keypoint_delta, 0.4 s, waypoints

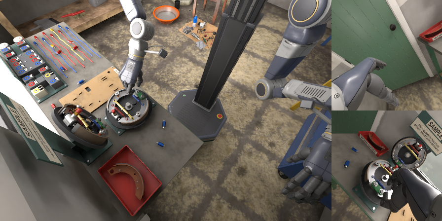R -119 554 405, -1 100 -2, -48 -2 -88, 11, tips 17 28 106, 18 64 107, 7 43 74, -10 40 65, -22 39 59. L 367 476 52, -17 96 -24, 56 29 77, 96, tips 15 12 123, 21 -106 124, 4 -106 125, -13 -107 122, -28 -104 102. Base. Camera 640, 2 88 48, 100 -2 0

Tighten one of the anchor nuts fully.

R498526498497499501510500505t501501500i500501500m500500500r500500500l500500501 L500500500 B500500500
